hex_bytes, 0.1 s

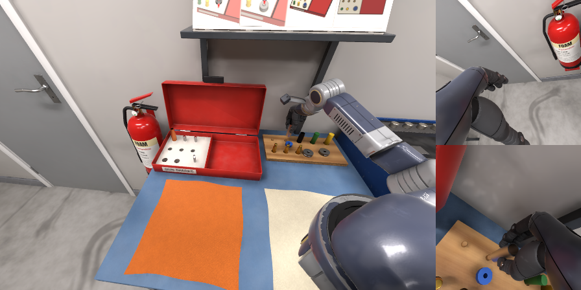R 314 410 563, 0 100 -1, 11 1 99, 14, tips 15 30 124, 24 58 126, 6 60 125, -10 43 56, -22 42 51. L -480 174 208, 0 100 0, 41 0 -91, 96, tips 15 12 123, 21 -106 124, 4 -106 125, -13 -107 122, -28 -104 102. Base. Head -24 42. Camera 1351, 0 67 74, 100 0 0

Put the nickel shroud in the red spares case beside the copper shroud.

8067CE76D800800800FF4800800800800800800800800800800800800800800800800800800800800800000800800800800800800800800800800800800800800800800800800800800
